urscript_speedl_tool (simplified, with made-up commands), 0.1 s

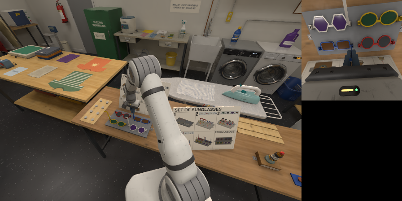R -139 697 596, -1 100 -1, -95 0 32, 3. Base. Head -13 44. Camera 1637, 0 69 72, 100 0 0

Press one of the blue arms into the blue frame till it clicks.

speedl(in_tool([0.000, 0.000, 0.000, 0.00, 0.00, 0.00]), a=5)
rq_move(255)
set_base([0.000, 0.000, 0.00])
set_head([0.00, 0.00])
